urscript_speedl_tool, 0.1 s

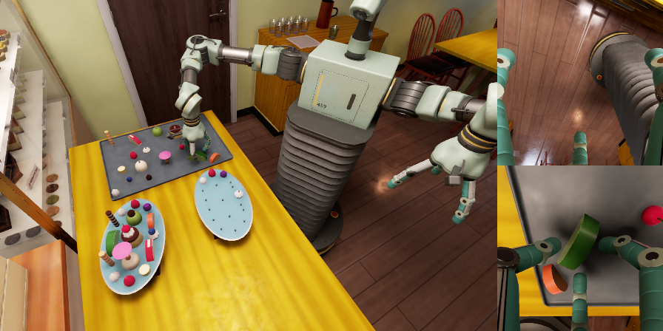R -187 722 732, 0 100 0, 3 0 100, 49, tips 0 -32 146, 28 16 146, -28 16 146. L 449 454 352, 0 100 0, -98 0 18, 142, tips 0 82 147, 71 -41 147, -71 -41 147. Base. Camera 766, 3 74 67, 100 -4 0

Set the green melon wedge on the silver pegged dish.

speedl(in_tool([0.000, -0.004, 0.025, 0.00, 0.00, 0.00]), a=5) # right
rq_move(168) # right
set_thumb([0.000, 0.000, 0.000]) # right
set_index([0.000, 0.000, 0.000]) # right
set_middle([0.000, 0.000, 0.000]) # right
speedl(in_tool([0.000, 0.000, 0.000, 0.00, 0.00, 0.00]), a=5) # left
rq_move(0) # left
set_thumb([0.000, 0.000, 0.000]) # left
set_index([0.000, 0.000, 0.000]) # left
set_middle([0.000, 0.000, 0.000]) # left
set_base([0.000, 0.000, 0.00])
